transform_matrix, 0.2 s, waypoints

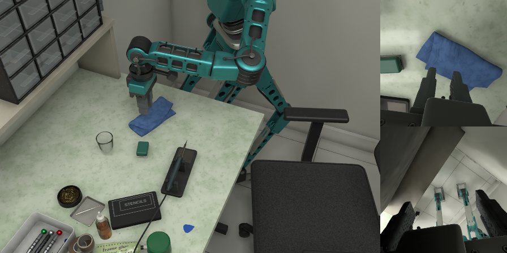R 519 3 1032, 0 0 -100, 0 -100 0, 94. L 469 343 840, 1 0 -100, -63 -78 0, 24. Camera 666 1241 1710, -24 -64 -73, -93 36 -1
right matrix: 1.000 0.001 -0.001 0.519 0.001 -1.000 0.001 0.003 -0.001 -0.001 -1.000 1.032; gripper: 0.094
left matrix: 0.778 -0.628 0.006 0.469 -0.628 -0.778 0.001 0.343 0.004 -0.005 -1.000 0.840; gripper: 0.024

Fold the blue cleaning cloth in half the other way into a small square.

right matrix: 1.000 0.001 0.000 0.519 0.001 -1.000 0.001 0.003 0.000 -0.001 -1.000 1.032
left matrix: 0.983 -0.186 -0.001 0.445 -0.186 -0.983 0.000 0.336 -0.001 0.000 -1.000 0.840
